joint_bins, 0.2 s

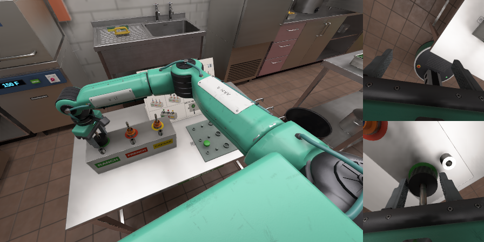R joints 87 1 -97 75 -91 83 20, 593 112 137, 0 0 -100, -81 58 0, 58. L joints 95 78 -84 123 97 -98 60, 449 393 276, 0 0 -100, 26 -97 0, 110. Torso joints 667. Base. Head -27 48. Camera 125 -33 648, 59 -31 -75, -46 -89 0

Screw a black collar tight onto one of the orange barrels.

128 128 128 128 128 128 45 135 128 128 128 128 128 128 128 255 128 128 128 128 128 128
